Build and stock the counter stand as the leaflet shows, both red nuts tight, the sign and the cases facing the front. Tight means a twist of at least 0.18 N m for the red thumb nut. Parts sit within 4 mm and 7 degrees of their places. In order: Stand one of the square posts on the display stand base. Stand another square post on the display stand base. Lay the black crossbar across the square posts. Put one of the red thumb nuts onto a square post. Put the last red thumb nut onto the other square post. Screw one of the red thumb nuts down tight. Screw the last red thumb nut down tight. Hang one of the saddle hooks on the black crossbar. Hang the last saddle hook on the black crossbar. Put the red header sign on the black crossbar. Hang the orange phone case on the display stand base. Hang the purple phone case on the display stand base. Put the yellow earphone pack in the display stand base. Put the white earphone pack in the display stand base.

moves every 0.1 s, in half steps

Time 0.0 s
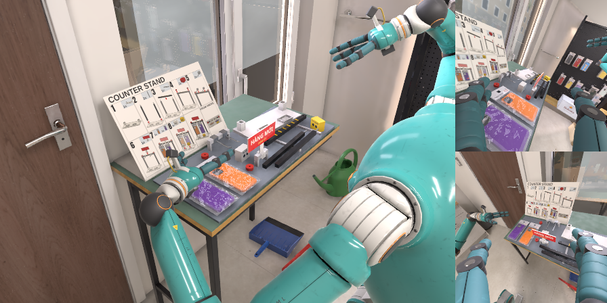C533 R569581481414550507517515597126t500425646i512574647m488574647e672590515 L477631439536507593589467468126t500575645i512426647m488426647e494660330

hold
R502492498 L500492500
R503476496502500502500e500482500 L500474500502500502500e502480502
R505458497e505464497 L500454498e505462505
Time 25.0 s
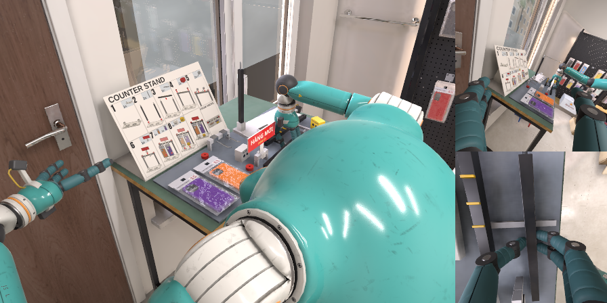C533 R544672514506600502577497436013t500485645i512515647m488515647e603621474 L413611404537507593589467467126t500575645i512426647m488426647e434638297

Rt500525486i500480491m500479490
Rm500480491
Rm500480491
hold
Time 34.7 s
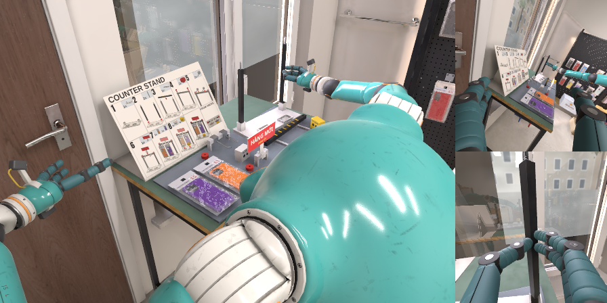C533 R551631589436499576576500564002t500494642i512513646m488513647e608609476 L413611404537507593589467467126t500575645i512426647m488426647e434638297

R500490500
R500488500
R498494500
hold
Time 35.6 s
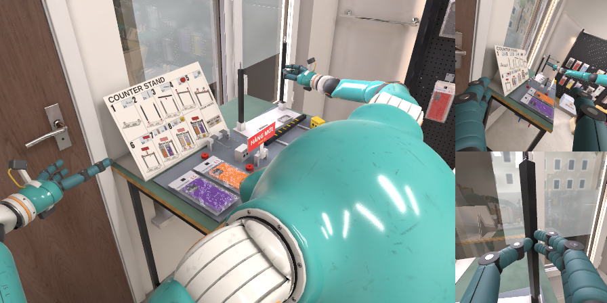C533 R551630589436499576576500564002t500494642i512513646m488513647e609608476 L413611404537507593589467467126t500575645i512426647m488426647e434638297

R500510498
R500512500
R500512500
R500516500
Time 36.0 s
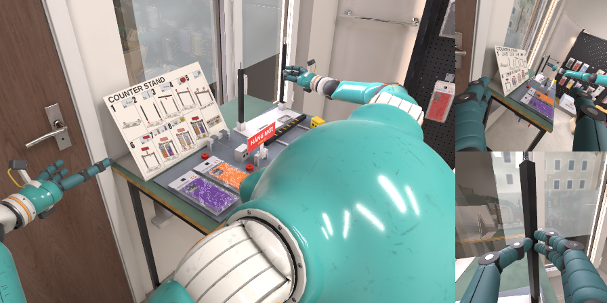C533 R551631589435498576576500565002t500494642i512513646m488513647e608609476 L413611404537507593589467467126t500575645i512426647m488426647e434638297

R500500500
hold
hold
hold
hold
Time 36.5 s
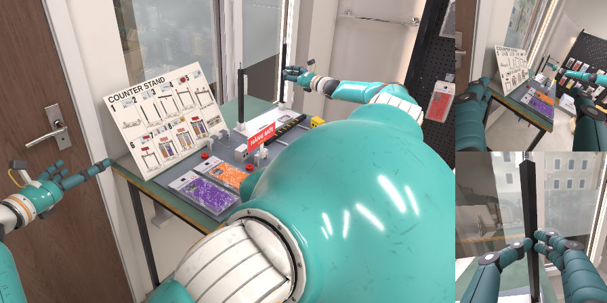C533 R551631589436499576576500564002t500494642i512513646m488513647e609609476 L413611404537507593589467467126t500575645i512426647m488426647e434638297

hold
R500494500
R500490500
R500490500
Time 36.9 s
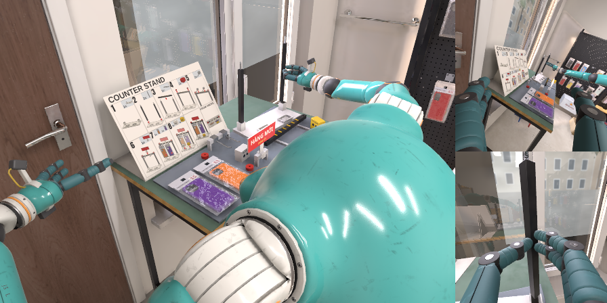C533 R551631589436499576576500564002t500494642i512513646m488513647e609608476 L413611404537507593589467467126t500575645i512426647m488426647e434638297

R500494500
hold
L500500500
hold
R498500498500506500500
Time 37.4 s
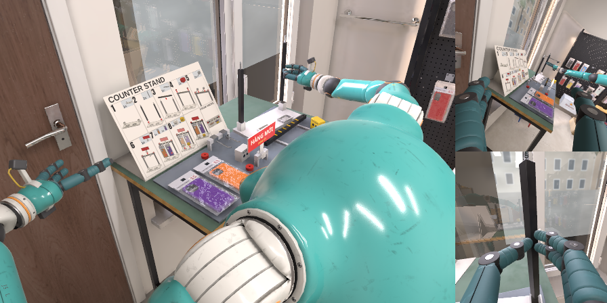C533 R551630589436499576576500564002t500494642i512513646m488513647e609608476 L413611404537507593589467467126t500575645i512426647m488426647e434638297

R497498495500512500500
R493498491500518500500
R492496489500522500500
R494498489500524500500
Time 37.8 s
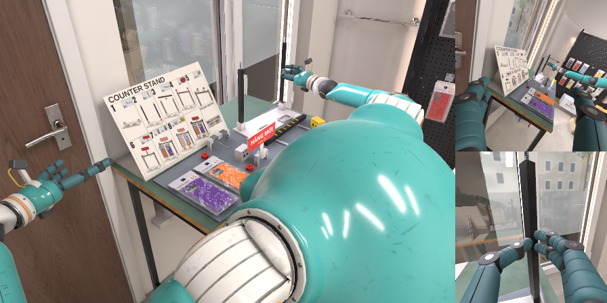C533 R550629587446499584584500554002t500494642i512513646m488513647e612618471 L413611404537507593589467467126t500575645i512426647m488426647e434638297

R497496490502526500500
R501496492502528500500
R501496492502530500500e381606458
R497496492502530500500e362582462
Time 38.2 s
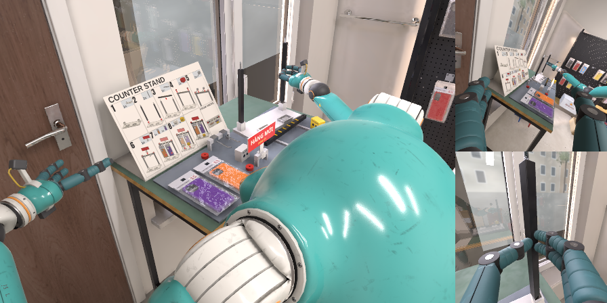C533 R550628586464498593593499536002t500494642i512513646m488513647e594643462 L413611404537507593589467467126t500575645i512426647m488426647e434638297

R495498493502530502500e341558465
R495498495502530502500e313530469
R491502493502528500500e294494472
R487504492500524500500e319466478
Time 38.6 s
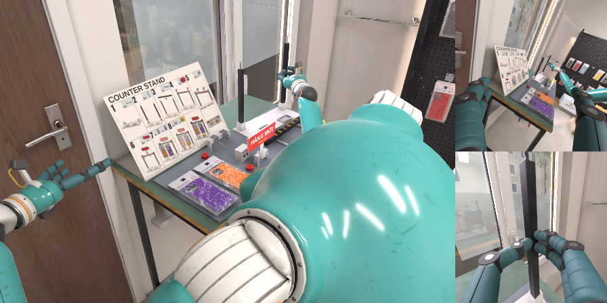C533 R550628584485497599599500515002t500494642i512513646m488513647e557650455 L413611404537507593589467467126t500575645i512426647m488426647e434638297

R487500494500520500500e367454487
R494500497502516500500e412460493
R496496499502512500500
R498496500500508500500
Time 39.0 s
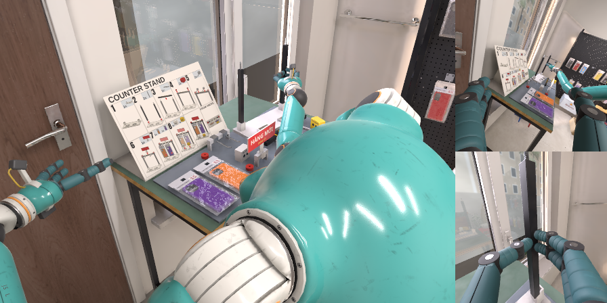C533 R549629583496497600600500504002t500494642i512513646m488513647e537642453 L413611404537507593589467467126t500575645i512426647m488426647e434638297

hold
hold
hold
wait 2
R500498502
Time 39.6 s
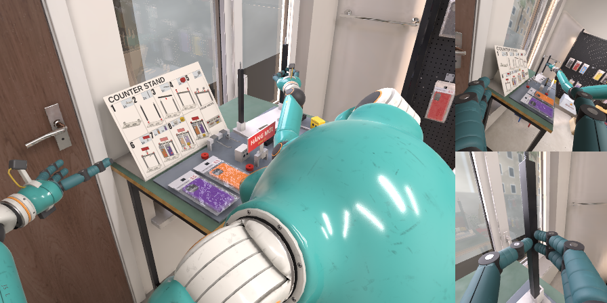C533 R549629583498498600600500502002t500494642i512513646m488513647e535642453 L413611404537507593589467467126t500575645i512426647m488426647e434638297

R501498506
R505496509
R505496509
R505496509500498500500
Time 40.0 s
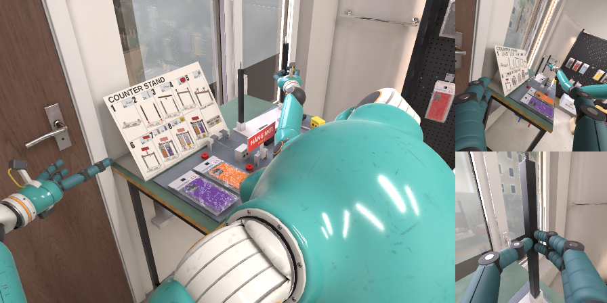C533 R549628585498497600600500502002t500494642i512513646m488513647e536641454 L413611404537507593589467467126t500575645i512426647m488426647e434638297

R505496509
R505500507
R501506504500500502500
R500508500
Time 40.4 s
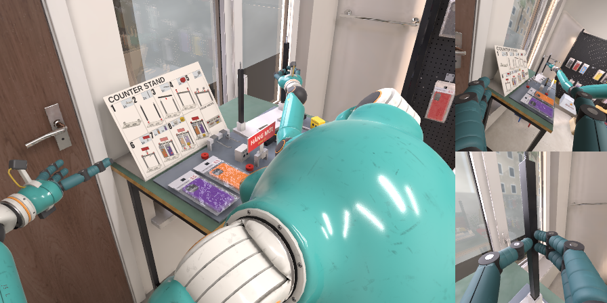C533 R550628586497498600600500503002t500494642i512513646m488513647e538641456 L413611404537507593589467467126t500575645i512426647m488426647e434638297

R500510500
R500510500
R500510500
R500510500
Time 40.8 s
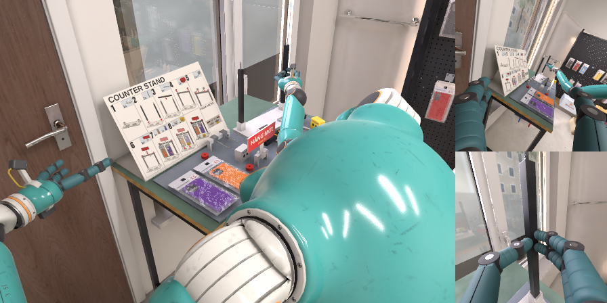C533 R550630586497498600600501503002t500494642i512513646m488513647e539642455 L413611404537507593589467467126t500575645i512426647m488426647e434638297

R500512500
R500510500
R500510498
R500510498
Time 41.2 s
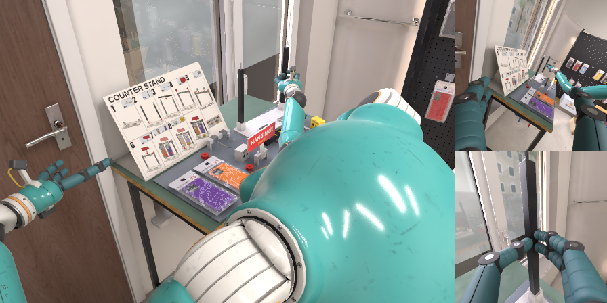C533 R550633586497498600600500503002t500494642i512513646m488513647e541643455 L413611404537507593589467467126t500575645i512426647m488426647e434638297

R500512498
R500512500
R500510500
R500510500
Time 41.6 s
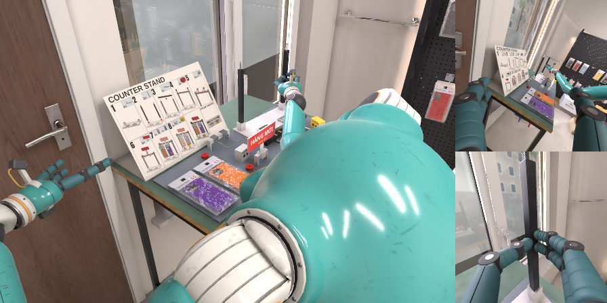C533 R550635586497497600600500503002t500494642i512513646m488513647e542644454 L413611404537507593589467467126t500575645i512426647m488426647e434638297

R500512500
R500512500
R500510498
R500508498
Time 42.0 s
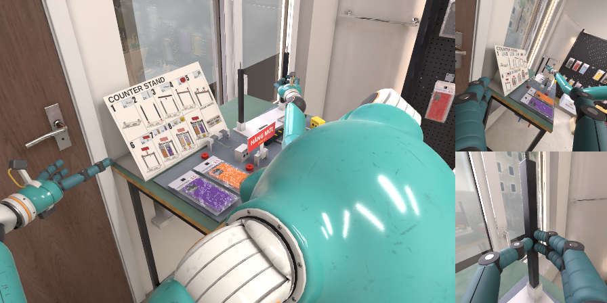C533 R550638586497497600600501503002t500494642i512513647m488513647e544645454 L413611404537507593589467467126t500575645i512426647m488426647e434638297

R500506500
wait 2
Rt500516491
Rt500511494i500486493m500485492
Rt500497500i500498497m500497497
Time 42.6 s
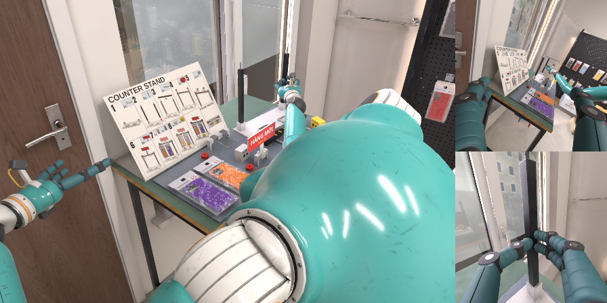C533 R550639586497498600600501503002t500494642i512513646m488513647e544646454 L413611404537507593589467467126t500575645i512426647m488426647e434638297

Rt500483504i500509500m500509500
Rt500480504i500512500m500513500
Rt500481504i500513502m500513501
Rt500491501i500507501m500507500
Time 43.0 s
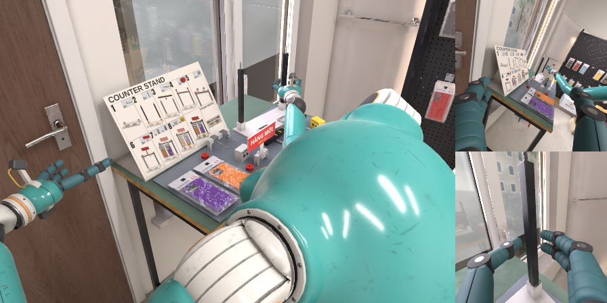C533 R550639586497498600600501503032t500474646i512524647m488524647e544646454 L413611404537507593589467467126t500575645i512426647m488426647e434638297

Rt500497500
hold
R499500482t500501500
R500502458
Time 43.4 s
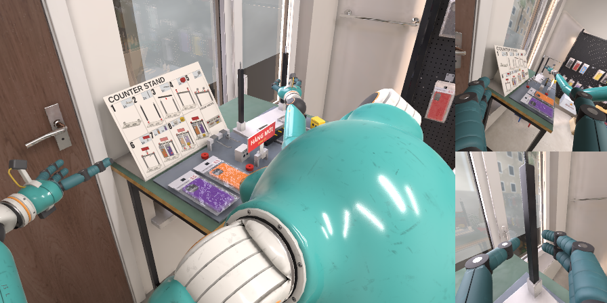C533 R550639584497498600600501503034t500474645i512525647m488525646e543646453 L413611404537507593589467467126t500575645i512426647m488426647e434638297

R499500437499496496500
R496496429499490492500t500502500i500498500m500499500e483530439
R488492432496484487500e496528447
R480488441495476481500t500508498i500493498m500494499e512528461
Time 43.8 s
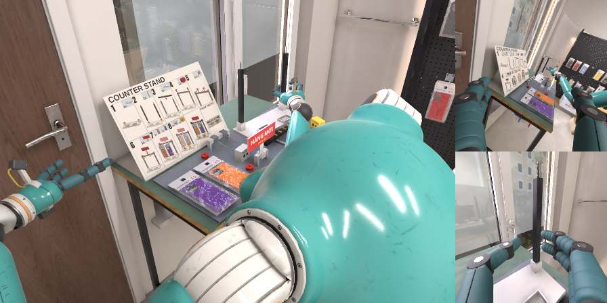C533 R548638569488501599599493512031t500475645i512523647m488524646e540652441 L413611404537507593589467467126t500575645i512426647m488426647e434638297

R477484448493472479500t500503500i500497500m500497500e524526473
R477486450493472477500t500507498i500494499m500495499e529524480
R477482450493472477500t500499501i500501501m500501501e530518486
R475484450493470477500m500500501e534516491
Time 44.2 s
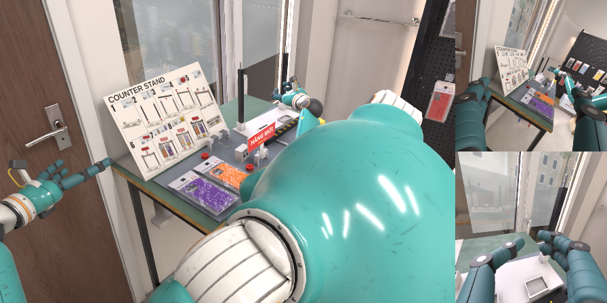C533 R542635558469510594592478533023t500480645i512519646m488521646e545657436 L413611404537507593589467467126t500575645i512426647m488426647e434638297

R475482450493470479500e533514497
R475484450491470478500i500501500e532512503
R475484450491470476500e533508509
R477482452493472477500e543508512
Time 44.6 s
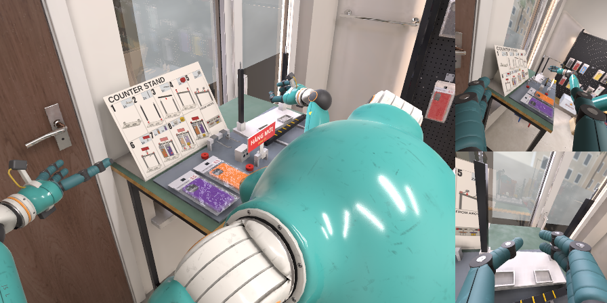C533 R536631546452522585578466553025t500478645i512521647m488521647e552660436 L413611404537507593589467467126t500575645i512426647m488426647e434638297

R477482452493472479500e562508519
R475486450491470478500
R475484452491470478500e560498529
R475482452493470479500e562492533
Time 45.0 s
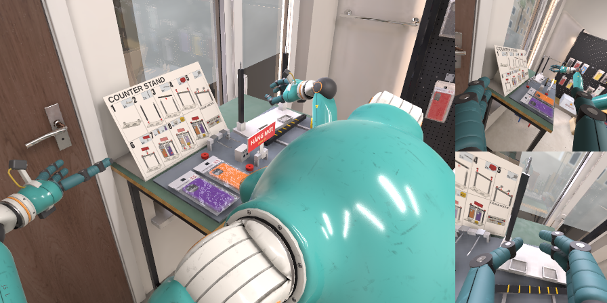C533 R530628535440536571558458570025t500478645i512521647m488521647e564661440 L413611404537507593589467467126t500575645i512426647m488426647e434638297

R475482452493470479500
R475482452491472478500e541482540
R475482452491472476500e554476546
R475484452493470477500e568468548
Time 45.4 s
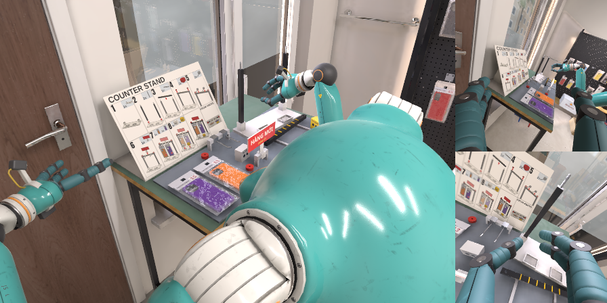C533 R525626525435549558538455581025t500478645i512521647m488521647e575657449 L413611404537507593589467467126t500575645i512426647m488426647e434638297

R475482452493470479500e567458550
R473482452491472478500e561450553
R473482452491472478500e555442554
R472482454493470479500e548436556
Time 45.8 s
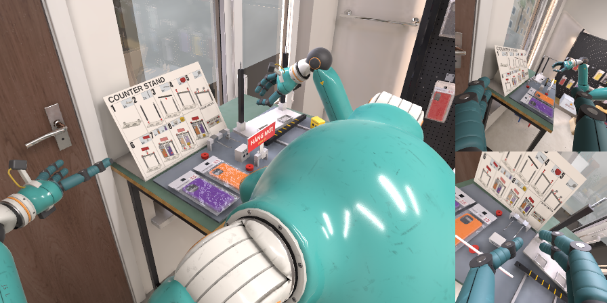C533 R519622513434565538508456589025t500478645i512521647m488521647e588646460 L413611404537507593589467467126t500575645i512426647m488426647e434638297

R472482454493470479500e541430554
R471482451491472478500e533424553
R472482454493472481500e519426547
R474486458492474483500e508434540
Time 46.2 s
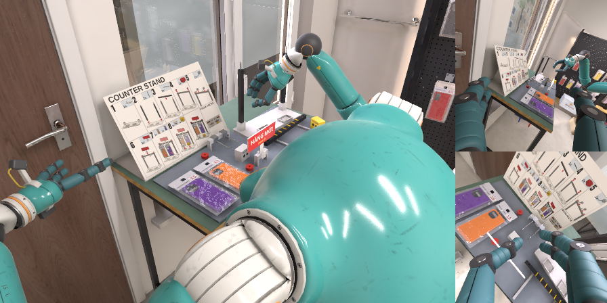C533 R513619502439577521483462591025t500478645i512521647m488521647e596631471 L413611404537507593589467467126t500575645i512426647m488426647e434638297

R479488467494480485500e502446531
R487490478496486489500e501458520
R494496487497492495500e501478510
hold
